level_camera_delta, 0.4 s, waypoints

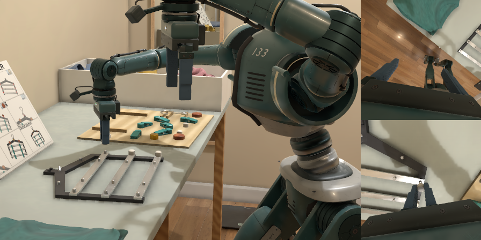R -216 495 1698, 0 100 0, -30 0 96, 18. L -1 210 1069, 0 100 0, -20 0 98, 110. Base. Camera 556, 0 25 97, 100 -2 0

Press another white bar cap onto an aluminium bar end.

R501521500500501500491 L500500500 B500500500
